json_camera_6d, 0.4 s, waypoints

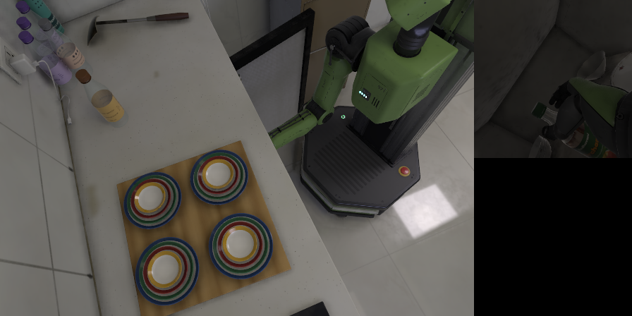R -63 106 1127, -27 89 -38, -95 -19 24, 47, tips 15 16 124, 24 78 125, 7 78 125, -10 41 66. Base. Camera 1254, -11 -41 -90
{"arm": {"position": [-0.063, 0.106, 1.127], "rotation": [-0.138, -0.423, -0.895, -0.952, -0.193, 0.238], "gripper": 0.047, "thumb": [0.015, 0.016, 0.124], "index": [0.024, 0.078, 0.125], "middle": [0.007, 0.078, 0.125], "ring": [-0.010, 0.041, 0.066]}, "base": [0.000, 0.000, 0.000]}

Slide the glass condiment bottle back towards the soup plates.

{"arm": {"position": [-0.077, 0.128, 1.119], "rotation": [-0.142, -0.416, -0.898, -0.952, -0.193, 0.240], "gripper": 0.048, "thumb": [0.015, 0.016, 0.124], "index": [0.024, 0.077, 0.125], "middle": [0.007, 0.078, 0.124], "ring": [-0.010, 0.041, 0.066]}, "base": [0.000, 0.000, 0.001]}
